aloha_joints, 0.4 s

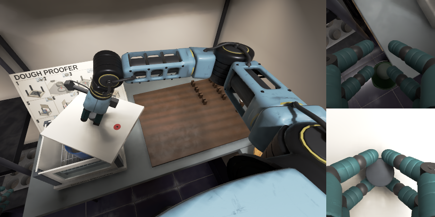R joints 81 33 -83 106 -106 66 -71, 497 4 239, 28 39 -88, 81 -58 0, 3, tips 19 -10 128, 19 9 129, -19 11 129, -19 -12 129. L joints 5 79 -28 103 -90 44 -126, 462 364 90, 36 -33 -87, -71 -70 -3, 16, tips 19 16 131, 19 -16 131, -19 -16 131, -19 16 131. Torso joints 865. Base. Head -32 52. Camera 119 -38 659, 53 -33 -79, -52 -85 0
[0.093, 1.380, -0.494, 1.797, -1.579, 0.776, -2.197, 0.14, 0.019, 0.016, 0.131, 0.019, -0.016, 0.131, -0.019, -0.016, 0.131, -0.019, 0.016, 0.131, 1.410, 0.585, -1.455, 1.853, -1.855, 1.153, -1.238, 0.02, 0.019, -0.010, 0.128, 0.019, 0.009, 0.129, -0.019, 0.011, 0.129, -0.019, -0.012, 0.129, 0.865, 0.000, 0.000, 0.000, -0.551, 0.901]

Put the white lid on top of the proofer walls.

[0.092, 1.381, -0.494, 1.798, -1.578, 0.775, -2.197, 0.15, 0.019, 0.016, 0.131, 0.019, -0.016, 0.131, -0.019, -0.016, 0.131, -0.019, 0.017, 0.131, 1.402, 0.433, -1.423, 1.627, -1.655, 1.151, -1.710, 0.00, 0.018, -0.003, 0.125, 0.019, -0.007, 0.121, -0.019, -0.006, 0.121, -0.019, 0.006, 0.120, 0.865, 0.000, 0.000, 0.000, -0.549, 0.901]
